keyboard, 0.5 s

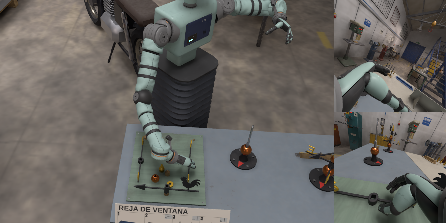R 144 1310 1038, 21 87 46, 91 0 -41, 38, tips 13 14 105, 20 65 106, 5 65 105. L 529 802 1371, -61 31 -73, -76 3 65, 81, tips 13 10 103, 18 -89 104, 3 -89 105. Base. Camera 2124, 3 68 73, 100 -4 0

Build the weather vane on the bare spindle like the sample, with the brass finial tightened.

R> d7 f10 w16
